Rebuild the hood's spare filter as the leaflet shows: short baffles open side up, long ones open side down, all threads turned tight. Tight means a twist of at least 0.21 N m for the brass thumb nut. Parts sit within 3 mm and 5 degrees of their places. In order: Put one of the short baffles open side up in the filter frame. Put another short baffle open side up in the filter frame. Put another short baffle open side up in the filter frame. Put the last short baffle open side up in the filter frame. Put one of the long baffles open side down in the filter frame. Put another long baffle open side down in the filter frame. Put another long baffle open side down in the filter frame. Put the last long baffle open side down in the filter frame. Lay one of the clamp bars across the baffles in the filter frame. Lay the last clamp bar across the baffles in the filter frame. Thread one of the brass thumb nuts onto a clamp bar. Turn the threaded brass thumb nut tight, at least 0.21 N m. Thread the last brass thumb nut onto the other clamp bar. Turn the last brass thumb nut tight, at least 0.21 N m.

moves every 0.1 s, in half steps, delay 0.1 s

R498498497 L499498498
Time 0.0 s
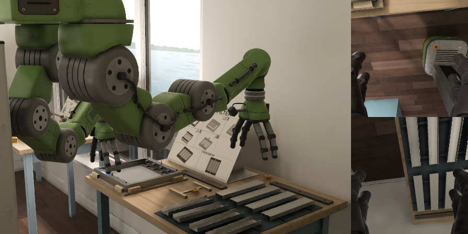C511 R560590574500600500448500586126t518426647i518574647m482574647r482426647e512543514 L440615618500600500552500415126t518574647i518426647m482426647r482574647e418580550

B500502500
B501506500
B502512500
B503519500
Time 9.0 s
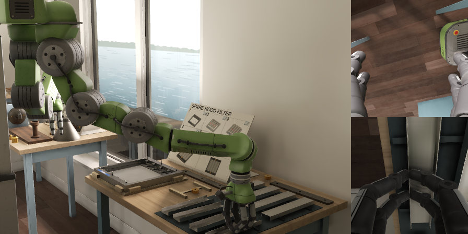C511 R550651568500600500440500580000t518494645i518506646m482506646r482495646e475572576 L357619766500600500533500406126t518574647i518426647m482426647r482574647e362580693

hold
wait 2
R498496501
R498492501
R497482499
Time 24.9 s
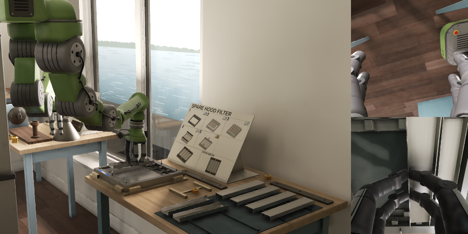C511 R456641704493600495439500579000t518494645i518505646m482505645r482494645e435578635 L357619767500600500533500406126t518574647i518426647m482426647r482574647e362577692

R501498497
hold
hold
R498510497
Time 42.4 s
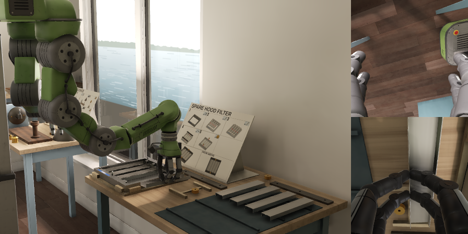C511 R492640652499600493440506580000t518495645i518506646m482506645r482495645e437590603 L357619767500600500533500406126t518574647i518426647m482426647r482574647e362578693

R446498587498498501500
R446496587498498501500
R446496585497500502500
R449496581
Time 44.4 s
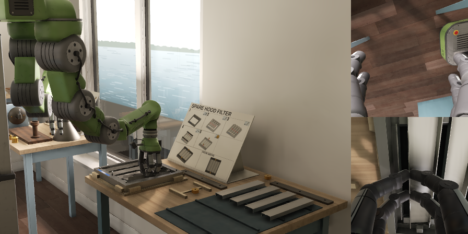C511 R474647683499599489439508579000t518495645i518506646m482506645r482495645e437587621 L357619767500600500533500406126t518574647i518426647m482426647r482574647e362578692

R497510495509500491500
R497508495507500492500
R498504497504500495500
hold
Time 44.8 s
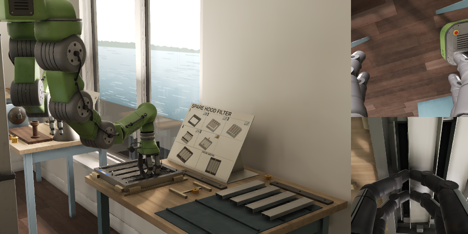C511 R474648682505600494439508579000t518495645i518506646m482506645r482495645e435590618 L357619767500600500533500406126t518574647i518426647m482426647r482574647e362578692

hold
hold
R498500497t500511495i500483491m500483492r500516492
R498502497t500501500i500499500m500499500r500501500
R499500498t500499500i500501500m500501500r500499500
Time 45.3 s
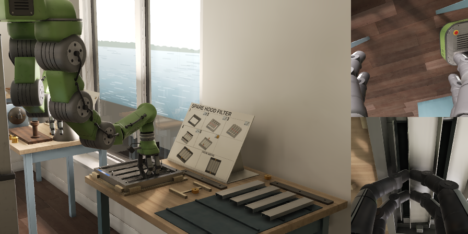C511 R474649682505600494439508579000t518494646i518507646m482506646r482494646e435590617 L357619767500600500533500406126t518574647i518426647m482426647r482574647e362578692

R499496498t500499500i500501500m500501500r500499500
R497496499t500498499i500501499m500501499r500498499
R497496499t500498499i500502499m500502499r500498499
R497492499t500490500i500509500m500509500r500490500
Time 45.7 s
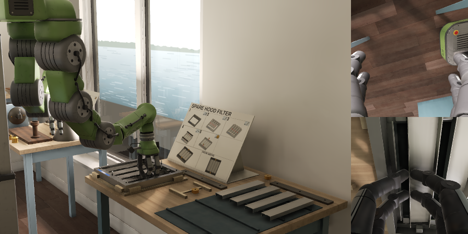C511 R473649682505600494439508579001t518492646i518509646m482509646r482492646e435590618 L357619767500600500533500406126t518574647i518426647m482426647r482574647e362578692

R497486499t500484500i500514500m500515500r500483500
R499470498t500481501i500518501m500519501r500481501
R503456494t500482501i500519501m500520501r500481501
R521456477500502500500t500485501i500517501m500517501r500485501
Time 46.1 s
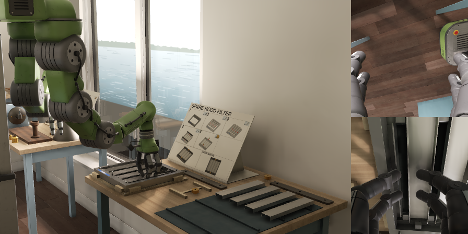C511 R473644683505600494439508579033t518474646i518523646m482524646r482475646e435589618 L357619767500600500533500406126t518574647i518426647m482426647r482574647e362578693

R542466456501506502500m500511500
R560480439501508502500r500494500
R570494429501510502500
R573500425503510501500
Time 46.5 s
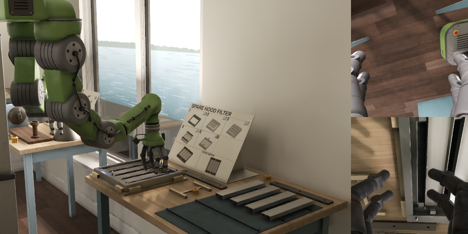C511 R483638673504600495442506582058t518463647i518537647m482537647r482463647e438589612 L357619767500600500533500406126t518574647i518426647m482426647r482574647e362578692

R573500425503510501500
R573500425501510502500
R572498428500510500500
R571498426502510499500
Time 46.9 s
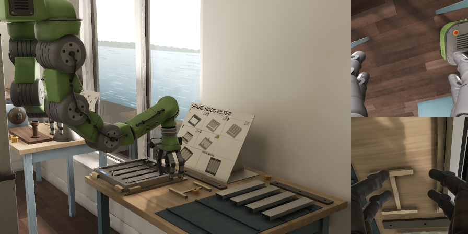C511 R499638657502600497449504586059t518462647i518537647m482538646r482462647e443589607 L357619767500600500533500406126t518574647i518426647m482426647r482574647e362578693

R573498425503510501500
R573500425501510502500
R573500425500510500500
R571498426502510499500
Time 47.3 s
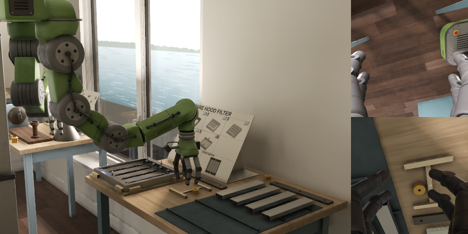C511 R515638642500600498455502589059t518462647i518537647m482538646r482462647e451587602 L357619767500600500533500406126t518574647i518426647m482426647r482574647e362578693

R569498430503510501500
R555498442501508502500
R538496458500506500500
R520498478
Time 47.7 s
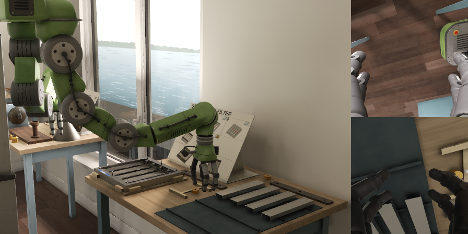C511 R529638628499600500461500592059t518462647i518537647m482538646r482462647e459585599 L357619767500600500533500406126t518574647i518426647m482426647r482574647e362578693

hold
R499498498
hold
B501499501
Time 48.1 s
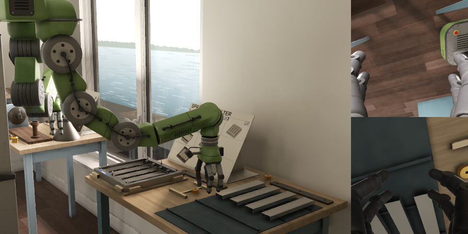C511 R530638627499600500462500592059t518462647i518537647m482538646r482462647e459584599 L357619767500600500533500406126t518574647i518426647m482426647r482574647e362578693

B505493507
B512482519
B521471532
B529462542
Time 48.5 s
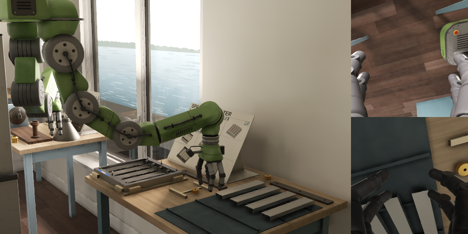C511 R534637631500600499458501591059t518462647i518537647m482538646r482462647e468584601 L355620764501600500536500407126t518574647i518426647m482426647r482574647e366578688

B534455548
B535453550
B533456548
B529463542
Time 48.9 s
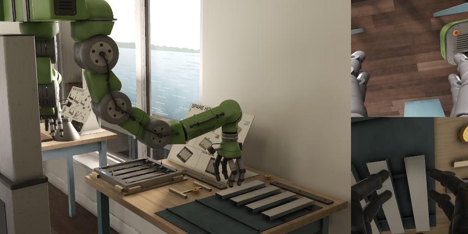C511 R555639645499600500446500584059t518462647i518537647m482538646r482462647e492584607 L359619751500600500549500413126t518574647i518426647m482426647r482574647e378578679

B522471533
B513483520
hold
hold
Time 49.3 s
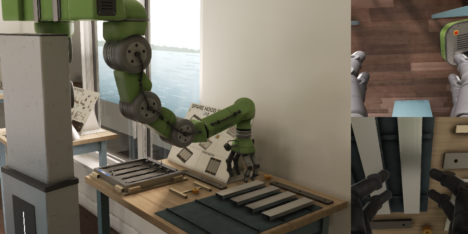C511 R564639656499600499439500579059t518462647i518537647m482538646r482462647e501585611 L360619745500600500556500417126t518574647i518426647m482426647r482574647e383578675

hold
hold
hold
hold
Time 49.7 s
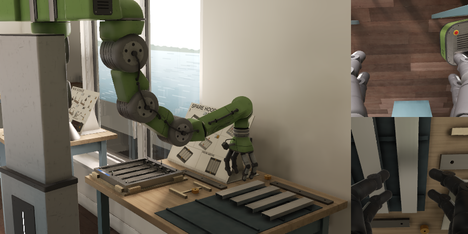C511 R562638656500600499439500579059t518462647i518537647m482538646r482462647e501584611 L358619745500600500556500417126t518574647i518426647m482426647r482574647e383578675

hold
hold
hold
R500516500
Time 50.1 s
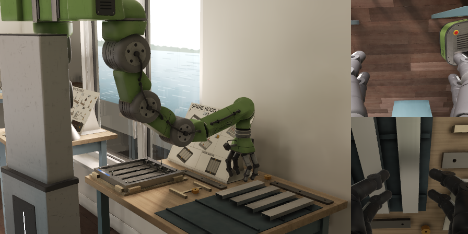C511 R563638656500600500439500579059t518462647i518537647m482538646r482462647e501584611 L359619746500600500556500417126t518574647i518426647m482426647r482574647e383578675

R505534504
R505526504
R503510501
R501500497
